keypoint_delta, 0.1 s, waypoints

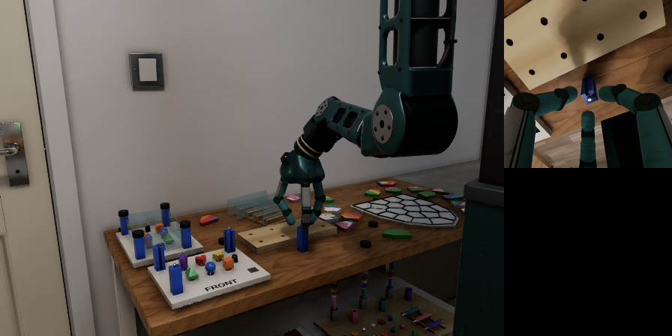R 103 308 825, 0 100 0, 89 0 -45, 32, tips 0 -24 152, 21 12 152, -21 12 152. Base. Camera 381, -1 22 98, 100 3 0

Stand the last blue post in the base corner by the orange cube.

R500523500503499499495499503t500501500i499500500m501500500
